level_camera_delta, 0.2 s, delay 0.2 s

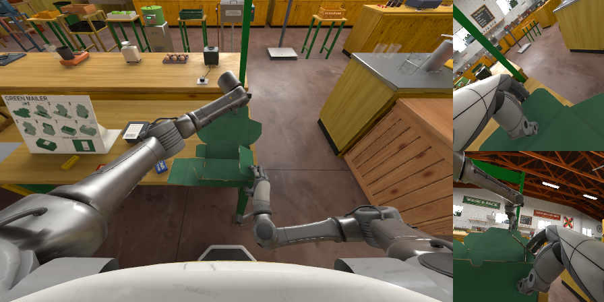R 94 588 317, -29 59 76, 38 -66 65, 70, tips 12 9 134, 26 95 135, 6 94 135, -11 89 131. L 59 507 696, 1 100 5, -28 5 -96, 45, tips 14 -21 134, 25 -82 135, 6 -81 136, -11 -82 131. Base. Head 0 52. Camera 1463, 0 78 62, 100 0 0

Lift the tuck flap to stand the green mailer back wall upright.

R501503501500500500485t499504500i499495500m500498500r500500500 L497436439500500500499t500500500i500500500r500500500 E500500
